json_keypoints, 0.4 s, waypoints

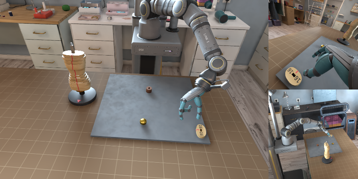R 654 159 58, 50 6 -86, 13 -99 0, 34, tips 13 7 105, 13 71 105, 5 36 62. Base. Camera 1129 -29 549, -79 -4 -62, -6 100 1
{"arm": {"points": [594.2, 151.5, 161.9, 650.6, 185.7, 58.1, 657.5, 132.2, 58.2], "thumb": [12.5, 7.0, 104.7], "index": [13.1, 71.0, 105.4], "middle": [5.3, 36.2, 62.5]}, "base": [0.0, 0.0, 0.000]}

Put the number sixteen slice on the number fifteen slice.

{"arm": {"points": [594.5, 151.0, 162.0, 650.4, 186.1, 58.1, 657.8, 131.9, 58.2], "thumb": [12.4, 7.1, 104.7], "index": [13.1, 71.3, 105.4], "middle": [5.3, 36.7, 61.9]}, "base": [18.1, 45.6, 0.002]}
